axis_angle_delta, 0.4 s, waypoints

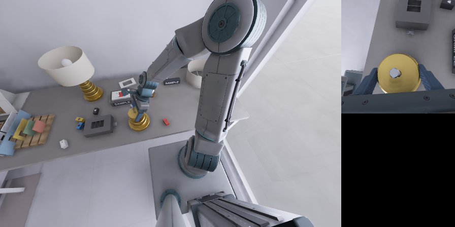R 361 259 111, -12 51 -85, 97 23 0, 78. Base. Head -12 59. Camera -10 135 656, 51 -11 -85, -21 -98 0

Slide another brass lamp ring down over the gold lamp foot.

position: 0.0 -0.1 -2.3; rotation: -0.52 -0.81 -0.29 0.2; gripper: 6.8
head: -0.1 -0.2
